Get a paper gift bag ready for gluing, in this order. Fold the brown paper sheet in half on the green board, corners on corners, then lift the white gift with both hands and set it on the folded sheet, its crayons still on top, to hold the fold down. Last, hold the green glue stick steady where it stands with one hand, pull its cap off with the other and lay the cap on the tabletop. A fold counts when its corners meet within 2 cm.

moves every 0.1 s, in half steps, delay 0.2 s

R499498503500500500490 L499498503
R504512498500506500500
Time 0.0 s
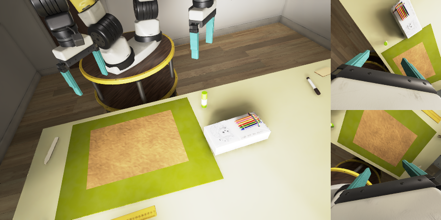C546 R424596385500600500446500416110e393491459 L524593416500600500446500416110e488500493

R512532492500514500500
R520552486500524500500
R525568482498532501500
R528578479498534501500
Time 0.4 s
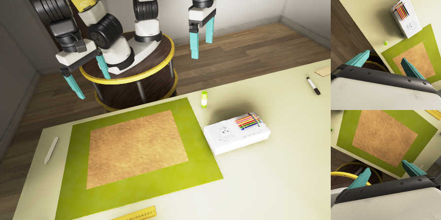C546 R426601383500600501439500420100e397490457 L524593416500600500446500416110e488500493

R529578476499534498500
R529578476499536498500
R527578477497536499500
R528578479497534499500
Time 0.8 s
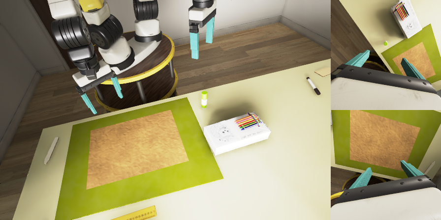C546 R432618378500600501421500439100e419490444 L524593416500600500446500416110e488500493

R528578479497534499500
R527578477499536498500
R528578479499536498500
R525574482498524501500
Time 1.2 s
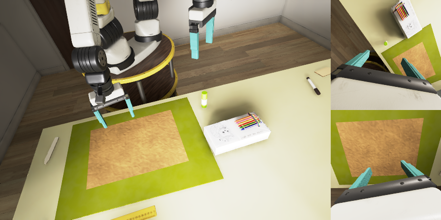C546 R438637372500600500407500463100e438497429 L524593416500600500446500416110e488500493

R521568484498510501500
R517558488
R512548492499500498500
R509530496
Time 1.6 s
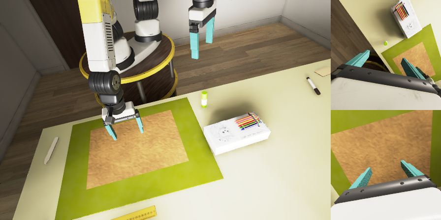C546 R443653368499600500403499478100e449509415 L524593416500600500445500416110e488500493

hold
hold
hold
hold
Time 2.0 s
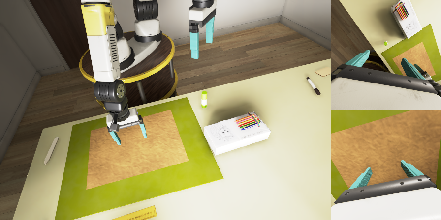C546 R445659367500600500403500478100e450514409 L524593416500600500446500416110e488500493

hold
hold
R499496503
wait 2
R499500503
R499514503
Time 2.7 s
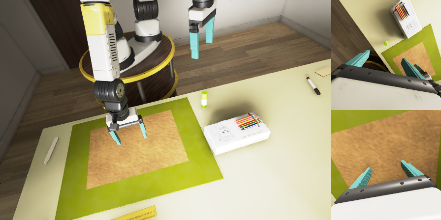C546 R445659367500600500403500478100e450513410 L524593416500600500446500416110e488500493

R499528503
R499532503
R499530503
R501520502
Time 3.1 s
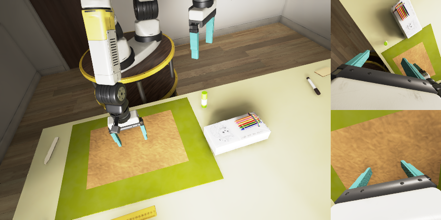C546 R445663367500600500403500478100e450515407 L524593416500600500446500416110e488500493

R501512502
R499508503
R498508501
R498506501
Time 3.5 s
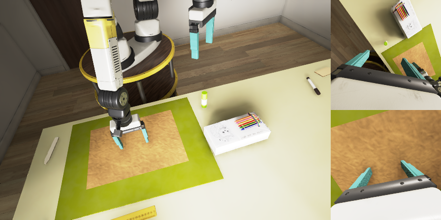C546 R445668367500600500403500478100e450519404 L524593416500600500446500416110e488500493

R499506503500500500490
R499506503500500500490
R499506503500500500490
hold
R499506503500500500493
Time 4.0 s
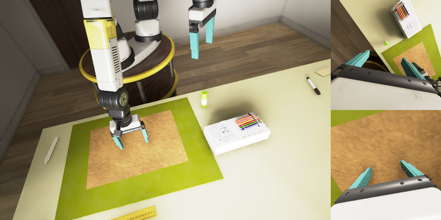C546 R445668367500600500403500478100e450519403 L524593416500600500446500416110e488500493

hold
hold
R499506503500500500504
R499506503500500500510
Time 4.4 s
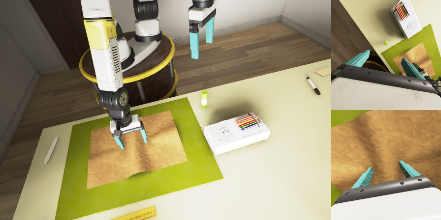C546 R445668367500600500403500478090e450519403 L524593416500600500445500416110e488500493

hold
R499506503500500500490
R499506503500500500490
R499506503500500500490
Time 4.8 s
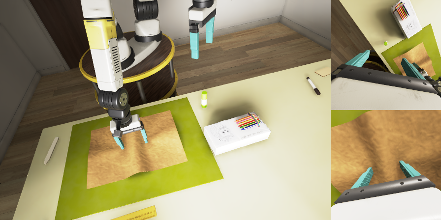C546 R445668367500600500403500478095e450519403 L524593416500600500446500416110e488500493

R499506503500500500490
hold
R500506504500500500490
R498506505500500500490
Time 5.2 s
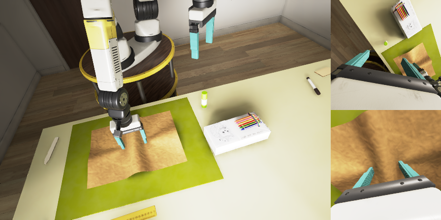C546 R445668367500600500403500478086e450519403 L524593416500600500446500416110e488500493

R497506503500500500490
R497506503500500500494
R500506504500500500504
R500506504500500500490
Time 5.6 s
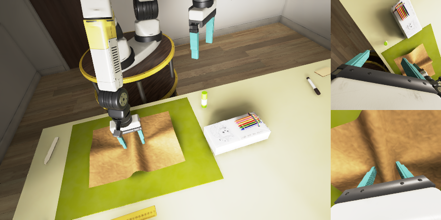C546 R445668367500600500403500478068e450519403 L524593416500600500446500416110e488500493

hold
hold
hold
R499506503500500500497
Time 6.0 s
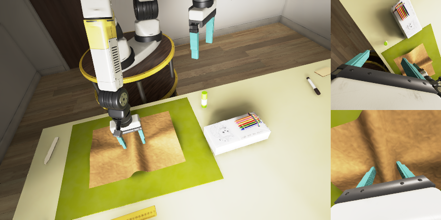C546 R445668367500600500403500478066e450519403 L524593416500600500446500416110e488500493

hold
R499506503500500500490
R499506503500500500490
R498506505500500500495
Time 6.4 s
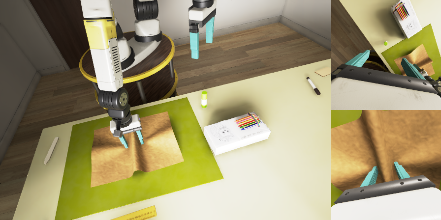C546 R445668367500600500403500478048e450519403 L524593416500600500446500416110e488500493

hold
R500506504500500500490
R500506504500500500490
R499506503500500500494
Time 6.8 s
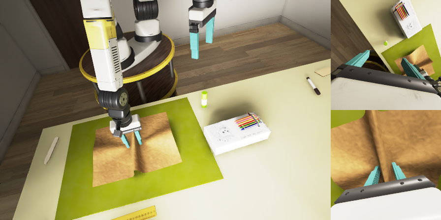C546 R445668367500600500403500478034e450519403 L524593416500600500446500416110e488500493

hold
R497506503500500500490
R499500503500500500490
R500494504500500500491
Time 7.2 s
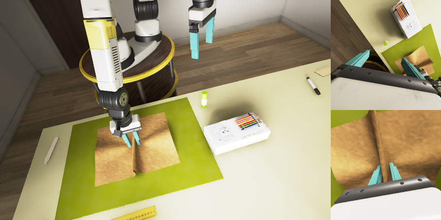C546 R445668367500600500402500478020e450519403 L524593416500600500446500416110e488500493

R500488504
R499486503500500500503
hold
R499496503
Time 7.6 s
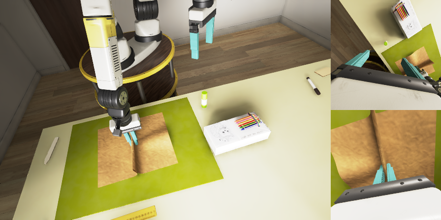C546 R445666367500600500402500478010e450518404 L524593416500600500446500416110e488500493

hold
R499498503500500500493
R499498503500500500493
R501498502500500500493
hold
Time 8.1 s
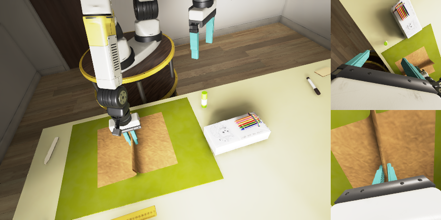C546 R445666367500600500402500478013e450518405 L524593416500600500446500416110e488500493

hold
hold
hold
hold
hold
